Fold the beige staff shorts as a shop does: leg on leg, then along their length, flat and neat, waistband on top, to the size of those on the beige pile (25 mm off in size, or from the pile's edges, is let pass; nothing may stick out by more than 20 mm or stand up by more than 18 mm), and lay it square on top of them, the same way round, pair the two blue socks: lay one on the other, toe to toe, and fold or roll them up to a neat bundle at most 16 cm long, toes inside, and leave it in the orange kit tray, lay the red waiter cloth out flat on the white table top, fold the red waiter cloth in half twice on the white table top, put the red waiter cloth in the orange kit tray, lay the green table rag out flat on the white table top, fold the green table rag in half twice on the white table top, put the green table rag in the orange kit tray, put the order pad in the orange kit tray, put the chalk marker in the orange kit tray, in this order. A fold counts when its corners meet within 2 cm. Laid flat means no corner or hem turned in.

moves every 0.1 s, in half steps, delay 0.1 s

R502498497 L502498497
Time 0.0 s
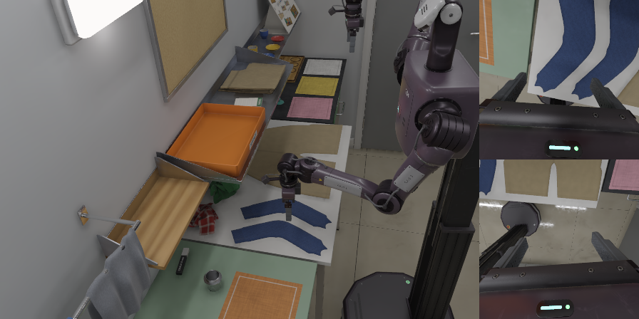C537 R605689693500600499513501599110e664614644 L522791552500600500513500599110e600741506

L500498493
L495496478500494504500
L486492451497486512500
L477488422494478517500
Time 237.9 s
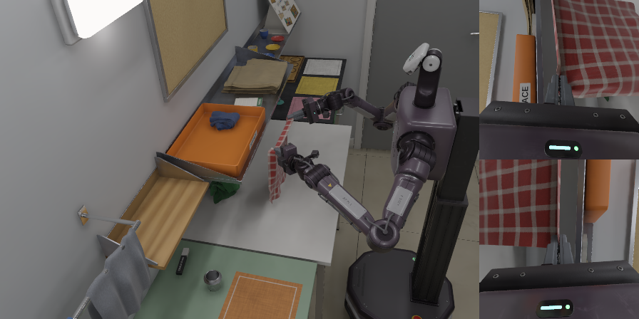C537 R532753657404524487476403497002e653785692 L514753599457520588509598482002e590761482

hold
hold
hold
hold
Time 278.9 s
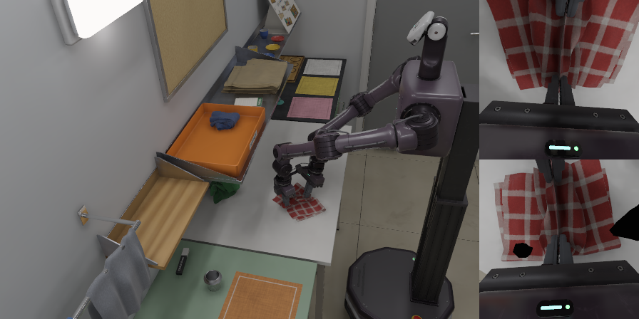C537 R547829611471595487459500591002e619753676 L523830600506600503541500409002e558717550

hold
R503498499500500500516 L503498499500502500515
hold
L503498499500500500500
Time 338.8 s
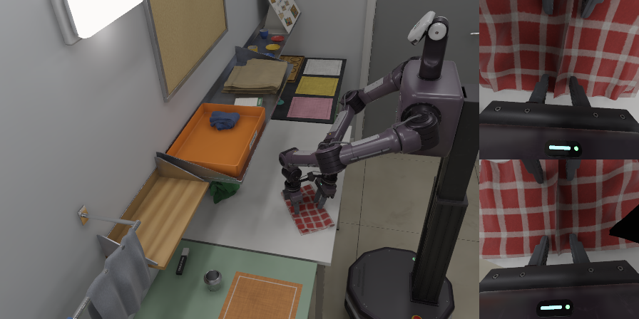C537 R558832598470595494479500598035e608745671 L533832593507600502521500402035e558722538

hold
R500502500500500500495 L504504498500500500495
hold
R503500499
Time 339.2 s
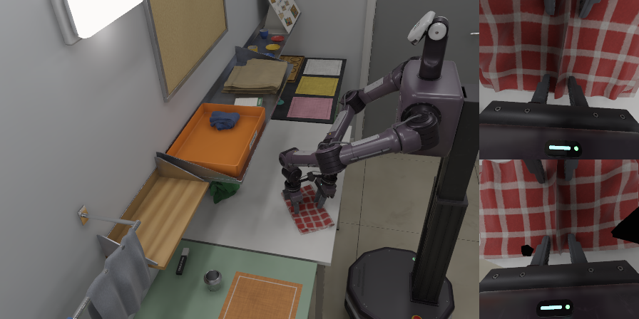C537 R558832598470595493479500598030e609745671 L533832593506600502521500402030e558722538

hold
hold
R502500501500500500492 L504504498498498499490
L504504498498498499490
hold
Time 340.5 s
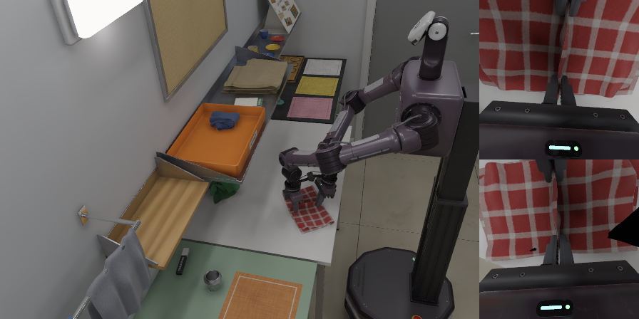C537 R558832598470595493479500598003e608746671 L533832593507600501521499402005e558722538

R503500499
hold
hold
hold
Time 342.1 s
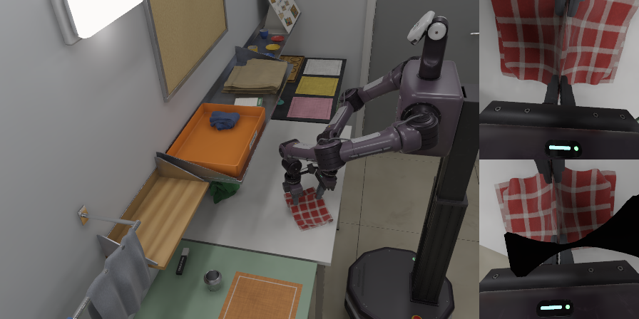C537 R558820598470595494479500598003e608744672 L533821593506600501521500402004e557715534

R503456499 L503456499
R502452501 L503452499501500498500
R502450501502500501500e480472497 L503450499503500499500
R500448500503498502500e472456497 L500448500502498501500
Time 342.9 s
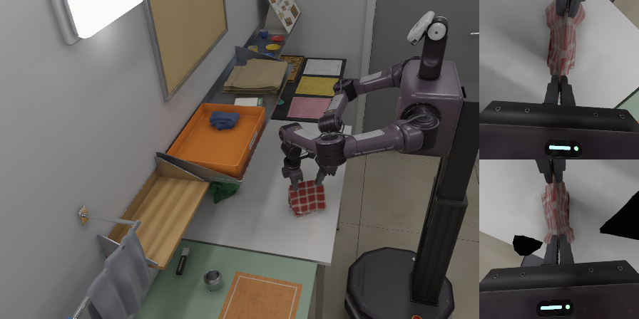C537 R557800598469595496478497597003e599730672 L532800593506600505522503403004e556705527

R498478503504494500500e486466496 L500478500504496500500
R492484505506490501500e489472498 L494484499505490503500
R488488509506486501500e492472502 L490488496505486503500
R484490511506482501500e492466505 L489490495508482503500
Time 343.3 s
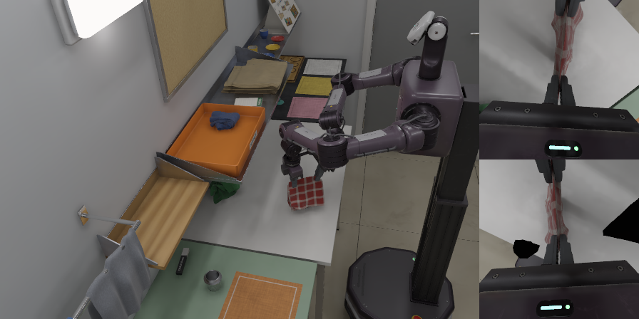C537 R555795599468595498472493596003e596722671 L531795592504600509528507404004e556703523

R478490512508478503500e492460509 L485490493508476503500
R474490515507474504500e495458509 L484490492508472503500
R472492515507470504500e498466511 L484492492507470504500
R471492517509470505500 L483494494509470505500
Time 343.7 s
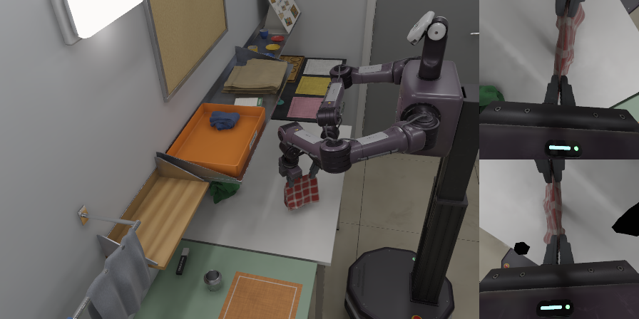C537 R550793602467594497455487588003e594714673 L527794591500599515545513412004e558704517

R470494519509470505500 L483494494509470505500
R469496516507472504500 L484496495507472504500
R471496513506474506500 L486498496506474506500
R473498514506474506500e505502510 L488498497506474506500
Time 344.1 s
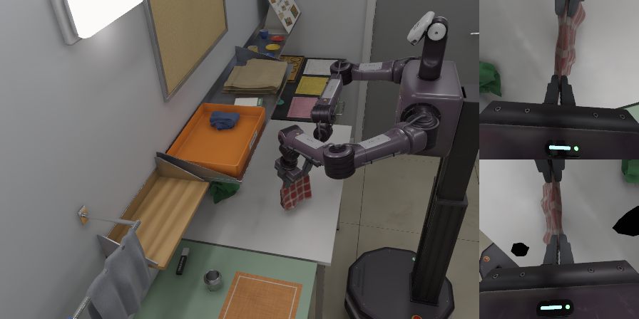C537 R542793605464593495438480576003e595710675 L523793589493598520563520424004e559706512

R473498514506474506500e506504513 L488498497506476506500
R473498514505476508500 L487498499506476506500
R473498514505478508500 L488498500506476506500
R473498514504478505500 L488498500503476507500
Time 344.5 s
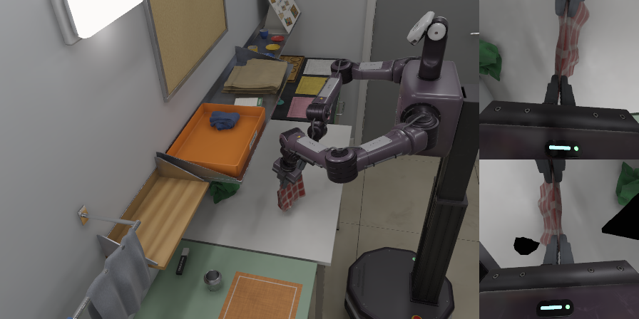C537 R536793608461592492426474561003e596710678 L519793589485596522575526438004e561707509

R471498513504476505500 L488498500503476507500
R471498513505476508500 L489498503505476508500
R472500511503476507500 L489500503505476508500
R472500511503476507500 L489500503503476507500e495498511
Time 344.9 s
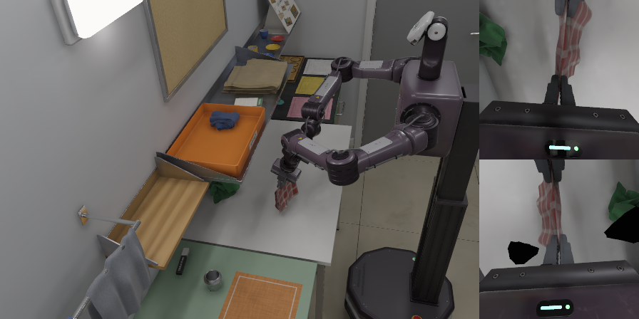C537 R529793610459590488417469546003e597708679 L516793589476595521583531454003e561708508

R469498512502478508500 L489498503503478507500e495498511
R472498511503480507500 L489498503503480507500
R478500510501482506500 L493500503501482506500
R485498505500486504500 L496498502500486504500
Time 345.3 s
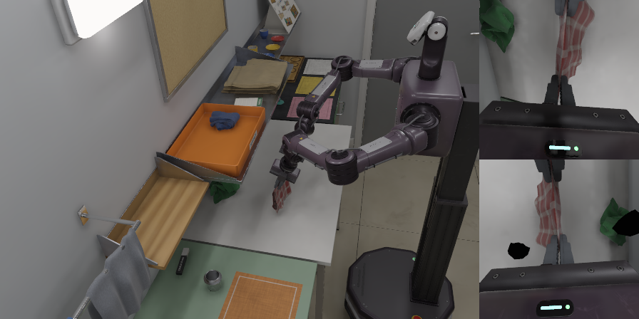C537 R522793613458589483412464531003e597707680 L513793589469593519588536468003e561709508

R492498505501492503500 L497498501501492503500
hold
hold
hold
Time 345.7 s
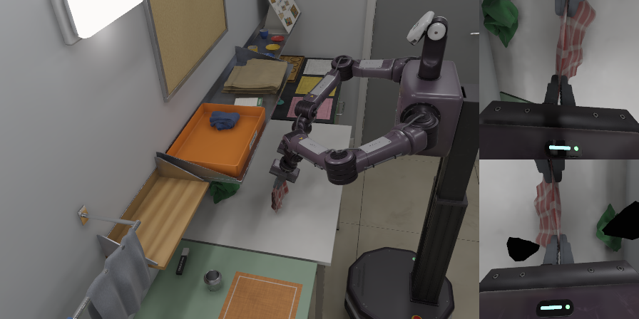C537 R520793613457588480411463527003e597707680 L512793589466593518589537473003e561709509

hold
hold
R503500502 L503498502
hold
R503498502
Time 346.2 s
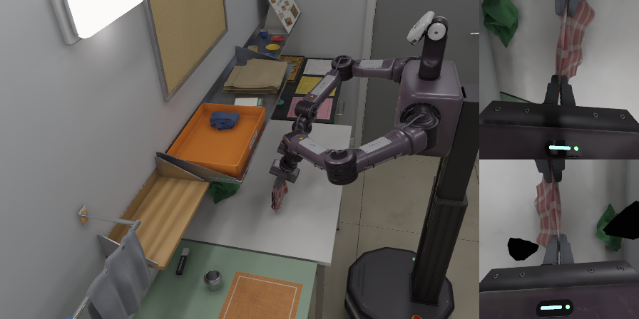C537 R520793613457588481411463527003e597707680 L512793589467593518589537473003e561709509

hold
R503498502
R503498502
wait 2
R503502502501498503500 L503502502501498503500
R503508502503498507500 L503506502501498506500
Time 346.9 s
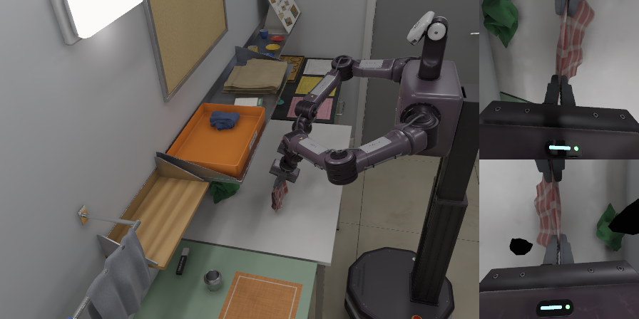C537 R520793613457588481411463527003e597707681 L512793589467593518589537473003e561709509

R504516500503500511500 L504514500503500511500
R508520498503500514500 L508520498505500515500
R518520494504500517500e504510505 L517522496506500518500
R525518494506500518500 L523518493506500518500
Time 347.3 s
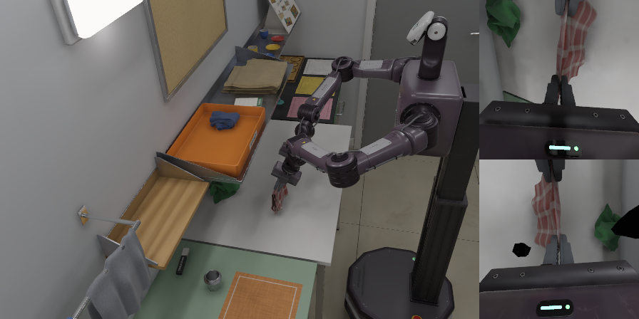C537 R520797613451585482414456526003e598709682 L513797589460590519586544474003e562711507

R529514495505500515500 L531516491505500515500
R533514492503500514500 L533514492503500514500
R533514492504500512500 L532514494504500512500
R533514492503500511500 L530514493503500511500
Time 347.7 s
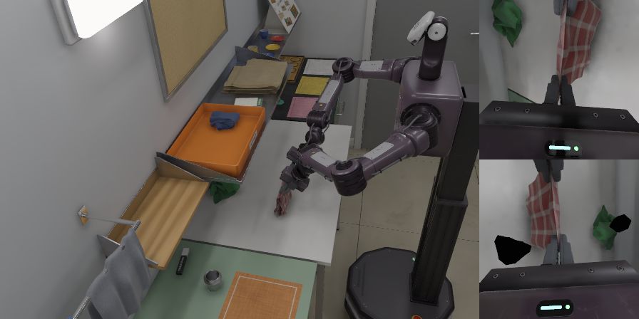C537 R526800612441580485420445524003e599711684 L519801587450584522580554476003e565714501

R530514493501500510500 L531514491504500509500
R529516492502500508500 L530514493504500509500
R530518493503500507500 L529518492502500508500
R529520492502500508500e497508493 L526518492502500508500
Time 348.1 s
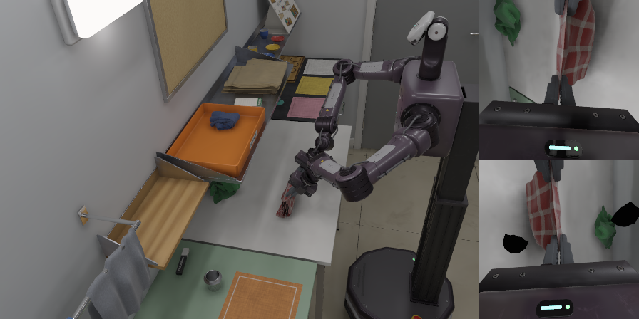C537 R532804610436576487424439523003e600714684 L525804586444579524576561477003e569716497

R526522495502500508500 L526520495503500507500e503504499
R526522495503500507500 L528522494501500506500
R528522494 L525522494501500506500
R526522492501500503500 L526522495
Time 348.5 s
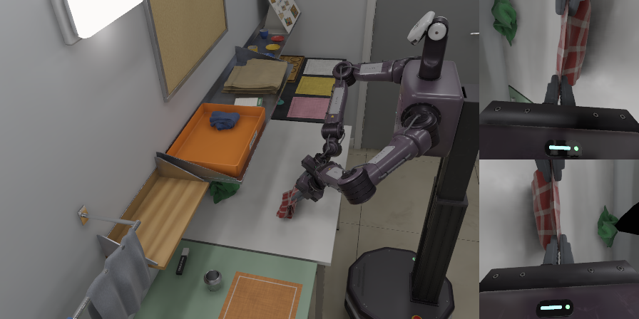C537 R538809608432572488427435522003e600716683 L530809584441576525573564478003e570718495

R525522494 L526520495501500503500
R525520494501498503500 L528522494501500503500
R526522495 L525524494
R526522495 L525522494501500503500
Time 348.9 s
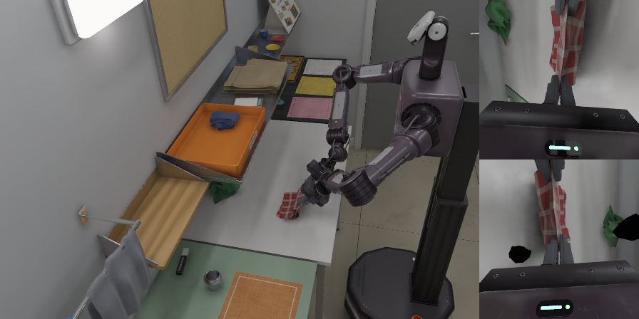C537 R543814606431571489428434521003e600719681 L536815582439575526572566478003e571720495

R525522494 L525522494
R525524494501500503500 L526522495
R525524494 L525522494
R525522494 L525522494e509524501
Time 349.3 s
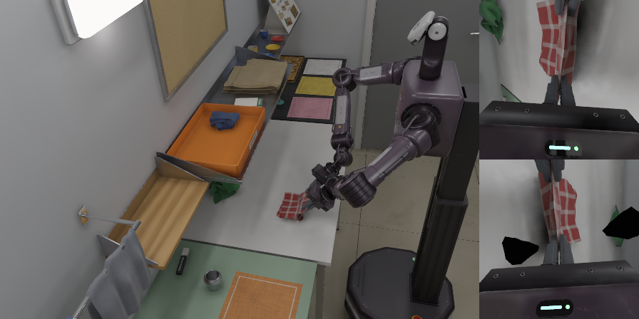C537 R548820605430571488429433521003e599722679 L541820581439575526572566479003e571722497

R525522494e496512483 L525524494
R525524494e494510482 L525524494e508524503
R525524494e496512483 L524522496e512524500
R524522496e500514486 L525522494e511522502
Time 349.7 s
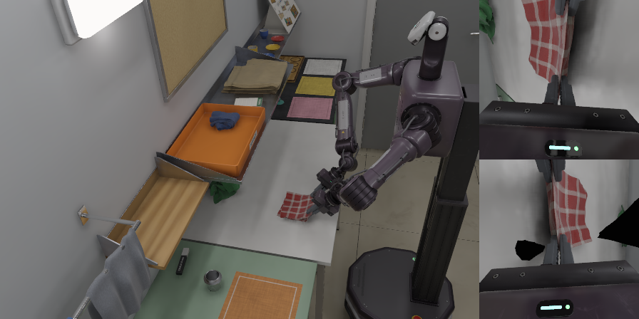C537 R553825603430571488429433521003e599724676 L546825579438574526572566479003e572727497

R525518494e500512488 L525518494e506516501
R524512496e499510490 L525512494e507516500
R518506497e499506494 L518506497e509512496
R513502498e499504497 L511502497e509510496
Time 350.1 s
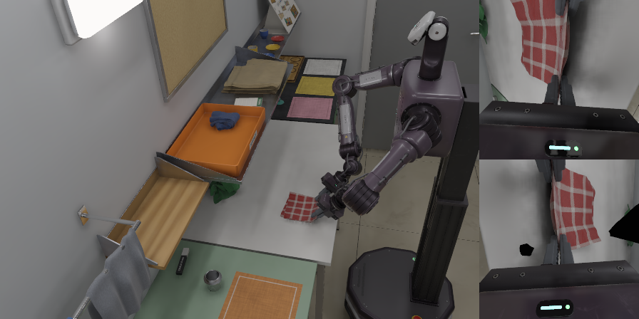C537 R558829602430571489429433521003e598727673 L550830578438574526572566479004e574731497

Re501502498 L506500499
hold
hold
hold
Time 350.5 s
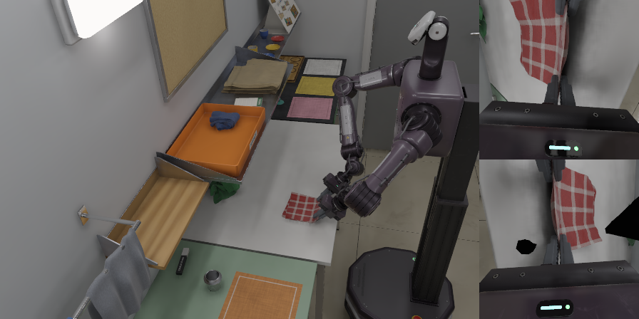C537 R559830602430571488429433521003e598727672 L552830577438574526572567479004e575732496

R514498497 L514498497
R526498492 L526498492e511510493
R540500489 L540500489e519518488
R550500488 L550500488e522524490
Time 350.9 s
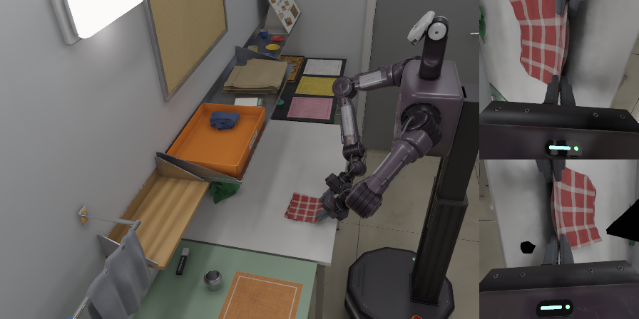C537 R563830600430571488429433521003e598728672 L555830576439575526572566479004e576733495

R550500488 L550500488e522522490
R541500490 L542500489e522520490
R529500492 L530500493e519516493
R518500497 L518498497e513510494
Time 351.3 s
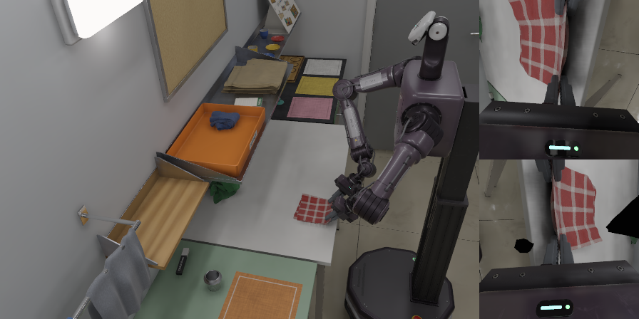C537 R572830598430571488429433521003e598729669 L565830573439575526572566479004e581737493

R510500499
L504500500
hold
hold
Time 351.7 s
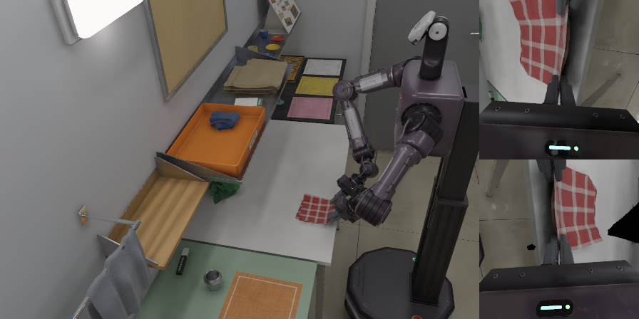C537 R574830597430571488429433521003e598730668 L566830573438574526572567479004e583739493

hold
R502498501
hold
R500498500
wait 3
R502498501500500500513 L502498501500500500512
hold
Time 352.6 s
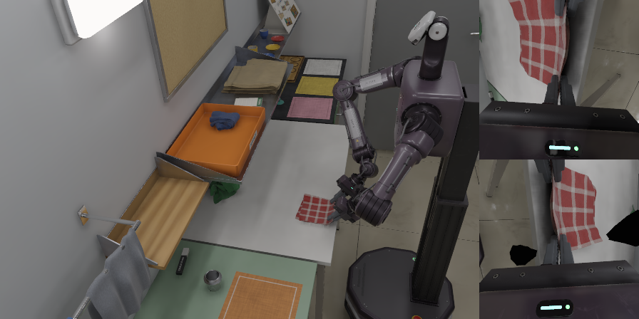C537 R574830597430571488429433521003e598730668 L566830573438574526572567479004e583739493

R501498503
L502498501
hold
hold
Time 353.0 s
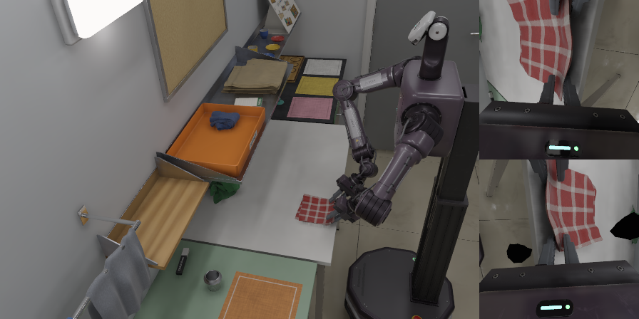C537 R573830597430571488429433521016e598730669 L566830573438574526572567479015e583739492

R500498500500500500506 L502498501500500500507
R496494502 L496494502
R496494502 L498496503
R493492503 L496494502
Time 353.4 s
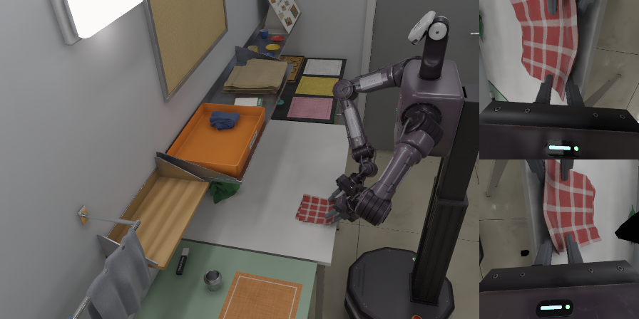C537 R573829597430571489429433521022e598730669 L565829573439574526572567479022e583738492

R502492504 L502492501
R516494505 L512492496
R525494506 L523494493
R530494505 L530494490e519512493
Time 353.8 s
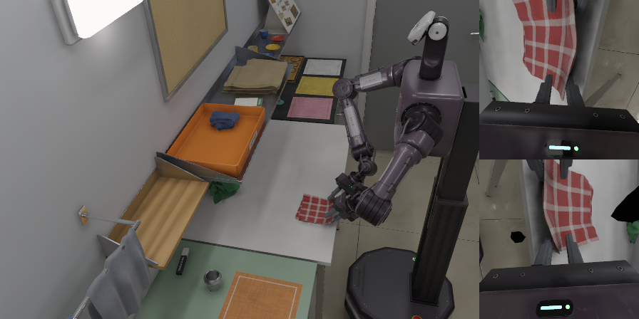C537 R573828598430571489429433521022e598729671 L565828573439575526572566479022e583738491

R532492506 L532490489e522512488
R530486505 L528486489
R523482505 L523482493
R514478504 L514478497
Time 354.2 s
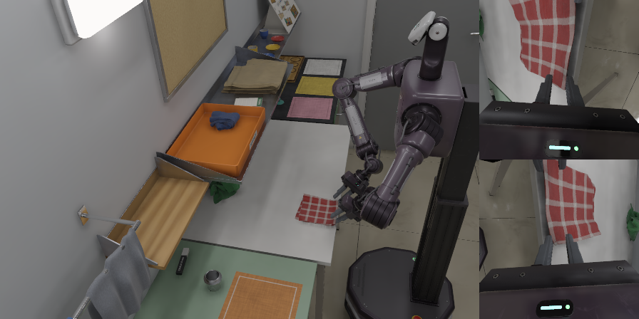C537 R579826599430571488429433521022e597727670 L571826570439575526572566479022e587739489

R508480503 L507480500
R503490502
hold
hold
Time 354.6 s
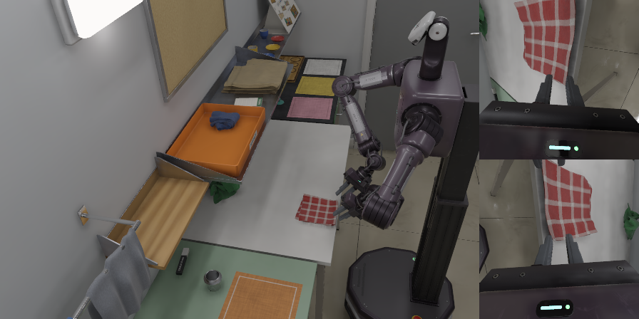C537 R581822599430571488429433521022e597726671 L573823570439575526572566479022e587739488

hold
hold
hold
R503500502
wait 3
R505500503 L501496506499500497504
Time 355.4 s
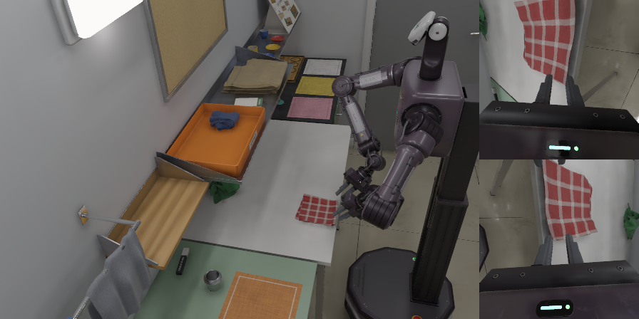C537 R581823599430571489429433521022e597726671 L573823570439575526572566479022e587739488

R507500504497500501505 L496492510497500493519
R513500506e509510512 L491490515496500488500
R515500509498500499509e527530533 L487486520496500483538
R517498515498498499500e539542540 L489486526495502481500
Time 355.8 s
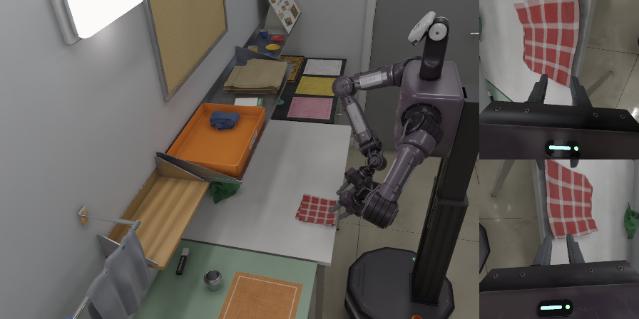C537 R583823600431571488428434522031e598726672 L571822572444579524576561477045e586736487

R514498516499498502500e544546539 L489488521495502481500
R514500516e535538527 L489490517494500482500e514502490
R513498513498498503505e523522516 L490492513494500482519e513520501
R514498511e521518515 L487494513493502481500e503532518
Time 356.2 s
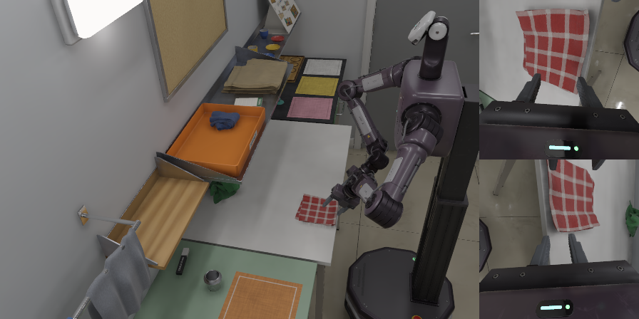C537 R585823603430571487428434521036e606735679 L568819577455587522583550475068e588732484

R513500513e526518519 L483498516494502480500e492540535
R515502514497498501505e525518520 L484500518492500479520e482544548
R519502519e528516522 L481504523490500475500e473544563
R522502521499498502504e532516524 L476508527490500470500
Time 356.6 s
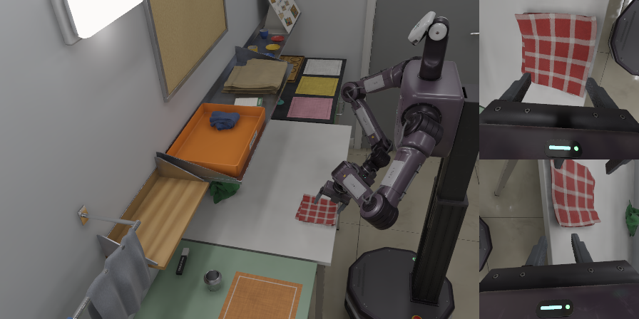C537 R588823606430570484428433521041e611739683 L563819580468593517589535473100e587740490

R522502521496498502500e534514526 L477514530489500468500
R523504519496498502505e534512526 L478518531489500468500e453512579
R522506518497498501500e534510526 L480518528491500473500e453494572
R522506518497498501500e532506524 L482516522492500479500e458486561
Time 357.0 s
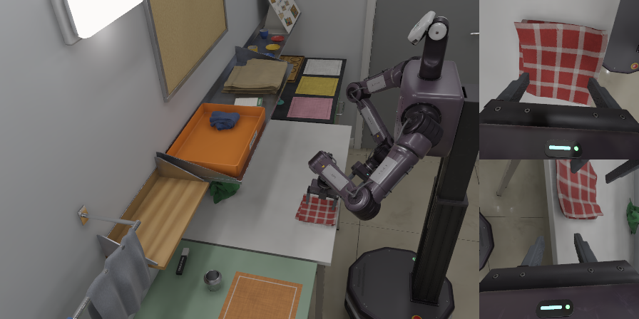C537 R593824610430569482429433522050e618742688 L558822587491599510595511471100e579746506

R523506519497498501500e532506524 L488512516494500482500e470486545
R524508518499498502500e538506526 L494510510497500489500e479488530
R523508516499496502500e543504526 L498518503e488492516
R523508516497496501500e541502528 L500528500e497500508
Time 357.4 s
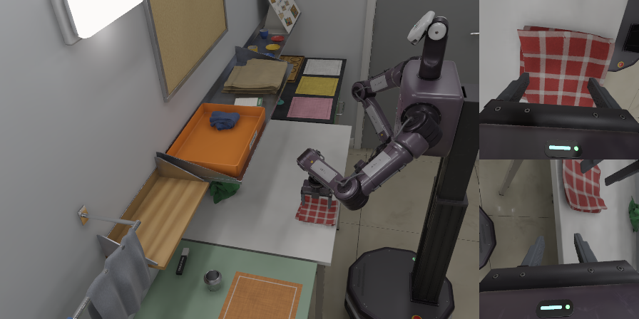C537 R597826615430568480429433521050e626744693 L555826590502600507596500471100e572743516

R520508517497498501500e535500524 L503528499e501506506
R517508515497498501500e527498517 L503524499
R513506510e523498512 L501516498
R509504505499500502500e518500509 L501508498
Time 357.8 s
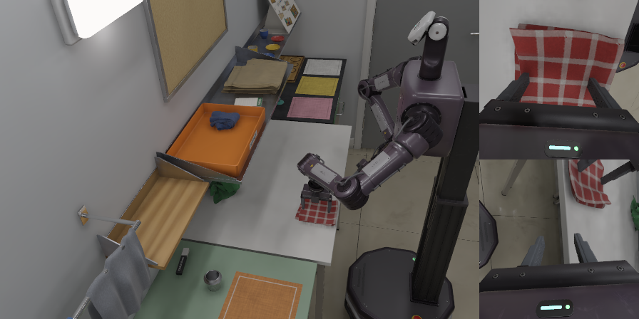C537 R601828618430568477428433521050e634745698 L555831590502600507596500471100e572744517

Re510500504
L501502498
hold
hold
hold
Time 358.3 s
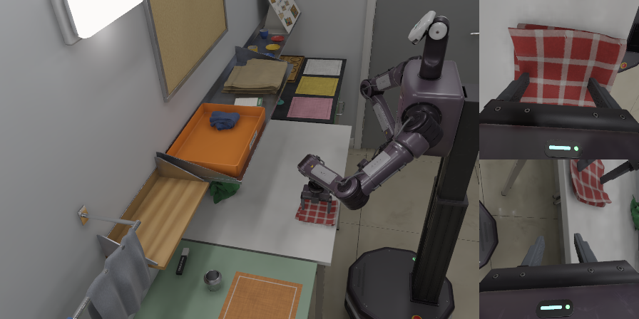C537 R602828619430567477429433521050e637745699 L555832590502600507596500471100e572744517

hold
R501498498
R499498497
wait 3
L503502499500504500500
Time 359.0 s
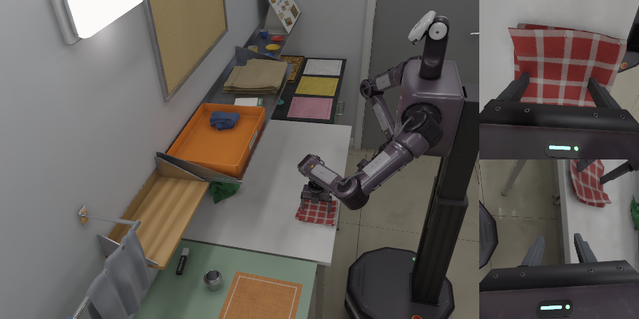C537 R601828619430567477429433521050e636745699 L555832590502600507596500471100e572744517

L503502499500508500500
L503500499498514499500
L504500500499522497500
L507502504501528498500
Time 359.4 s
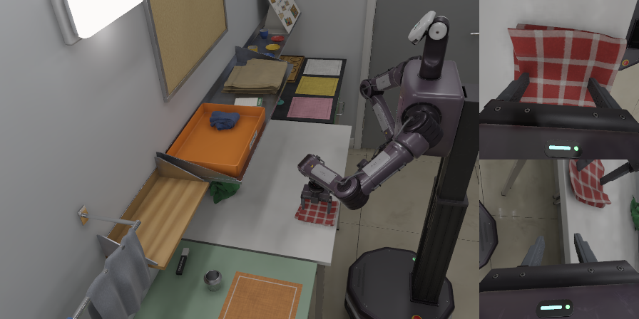C537 R601828618430567477429433521050e636745699 L555832590502600506594500466100e572743517

L510502504500530500500
L511500505500532500500
L511502505498532499500
L510502506498532499500
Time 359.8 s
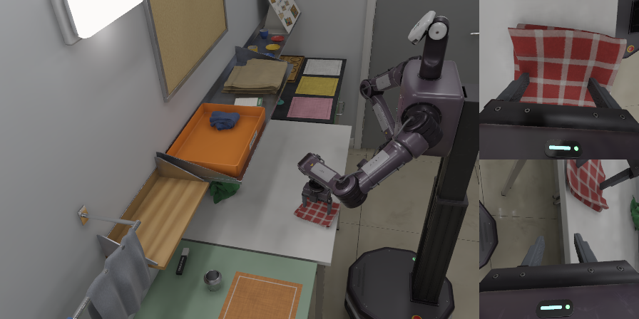C537 R601828619430567477429433521050e636745699 L556832591503600506584501446100e571742518

L510500506501532498500
L513502506501532498500
L513502506498532499500
L513500506498534499500
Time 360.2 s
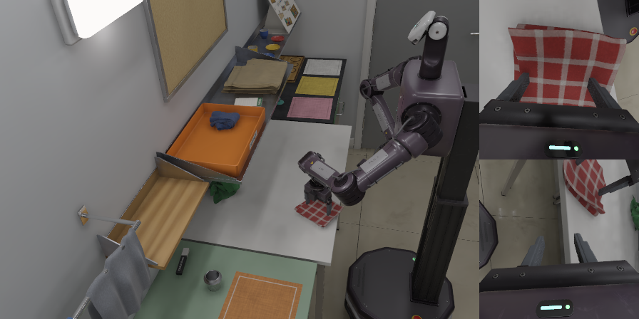C537 R601828619430567477429433521050e636745699 L558832593505600505569500428100e570742520

L513502506500534500500
L515502507500532500500
L516500508498532499500
L515502509498532499500
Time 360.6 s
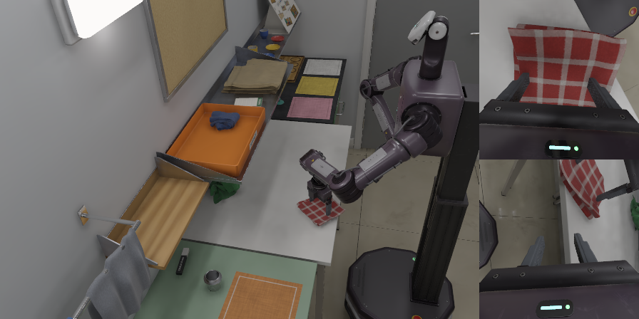C537 R601828619430567477429433521050e636745699 L560832595505600504549501413100e569741523

L514502508499532497500
L515500507499532497500
L516502508500532500500
L516502508500532500500
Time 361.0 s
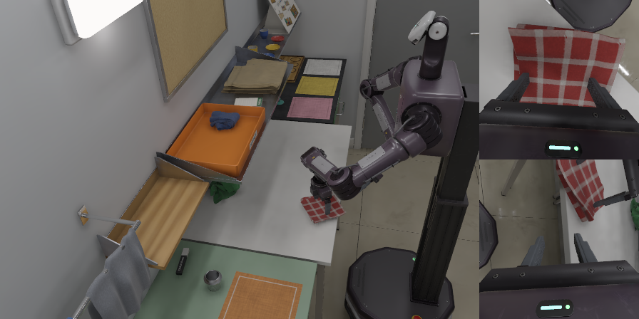C537 R601828619430567477429433521050e636745699 L563832597507600502527500404100e567740526

L515500509498532499500
L515502509498532499500
L515502509500532500500
L518502509500534500500
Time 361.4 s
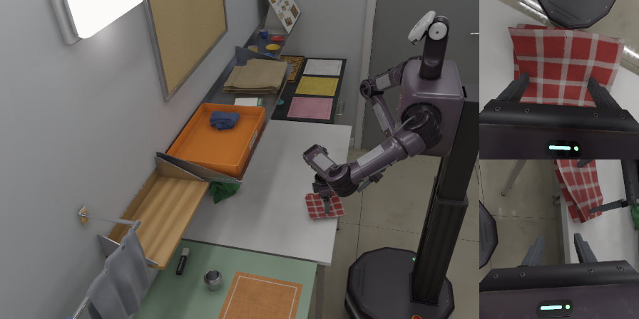C537 R601828619430567477429433521050e636745699 L566832599507600500504500400100e567740529

L518502509498532499500
L516500508498528499500
L512502507500526500500
L510502504499518502500
